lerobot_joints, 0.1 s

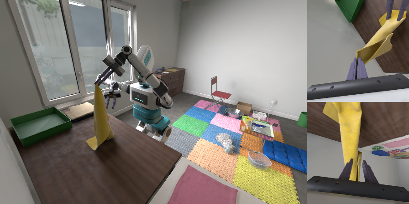R joints 119 52 -93 138 -120 45 72, 439 -7 1040, 65 66 -39, -67 73 12, 37. L joints 129 19 -67 74 -100 99 -61, 544 77 1261, 75 -15 -64, -56 38 -74, 5. Torso joints 208. Base. Camera 879 779 1478, -70 -58 -41, -65 76 3
{"right_j1.pos": 118.9, "right_j2.pos": 52.2, "right_j3.pos": -93.1, "right_j4.pos": 138.1, "right_j5.pos": -120.4, "right_j6.pos": 45.2, "right_j7.pos": 72.4, "right_grip.pos": 29, "left_j1.pos": 128.8, "left_j2.pos": 19.4, "left_j3.pos": -66.6, "left_j4.pos": 73.7, "left_j5.pos": -99.9, "left_j6.pos": 98.9, "left_j7.pos": -61.5, "left_grip.pos": 4, "t1.pos": 207.7, "forward.pos": 0.0, "left.pos": 0.0, "turn_left.pos": 0.0}

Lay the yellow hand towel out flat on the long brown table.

{"right_j1.pos": 115.1, "right_j2.pos": 46.3, "right_j3.pos": -90.1, "right_j4.pos": 137.8, "right_j5.pos": -128.5, "right_j6.pos": 51.4, "right_j7.pos": 88.1, "right_grip.pos": 27, "left_j1.pos": 128.7, "left_j2.pos": 19.5, "left_j3.pos": -66.6, "left_j4.pos": 73.9, "left_j5.pos": -99.9, "left_j6.pos": 98.8, "left_j7.pos": -61.3, "left_grip.pos": 4, "t1.pos": 207.7, "forward.pos": -0.1, "left.pos": 0.0, "turn_left.pos": 0.0}
